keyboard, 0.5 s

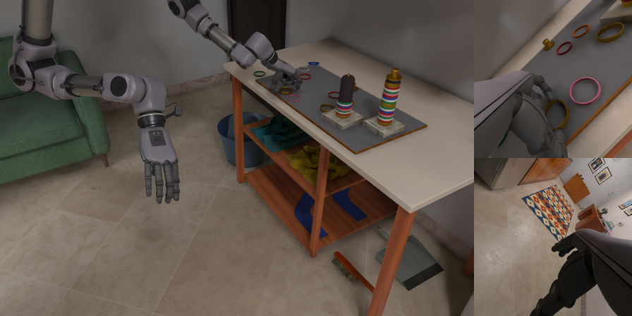R -202 598 713, -19 97 -15, 49 -3 -87, 96, tips 15 -12 123, 26 105 124, 5 106 125, -16 106 122, -40 102 103. L 161 689 1355, 1 100 0, -96 1 -27, 32, tips 15 -14 110, 24 -78 112, 5 -43 74, -11 -40 66, -27 -38 59. Base. Camera 1363, -2 59 80, 100 4 0

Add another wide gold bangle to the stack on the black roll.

L> f1 x7 thumb 0 -5 -2 index -1 5 -2
